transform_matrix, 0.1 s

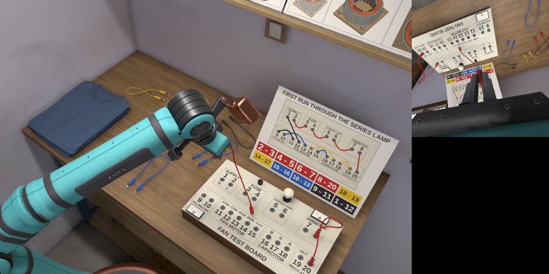R 289 -324 367, 31 -22 -92, 60 80 1, 10. Camera -350 -359 1153, 66 6 -75, 9 -100 -1
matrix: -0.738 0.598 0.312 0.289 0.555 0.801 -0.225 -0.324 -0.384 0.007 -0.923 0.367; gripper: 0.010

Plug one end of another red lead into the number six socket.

matrix: -0.682 0.632 0.368 0.283 0.558 0.775 -0.297 -0.365 -0.472 0.003 -0.881 0.311; gripper: 0.000
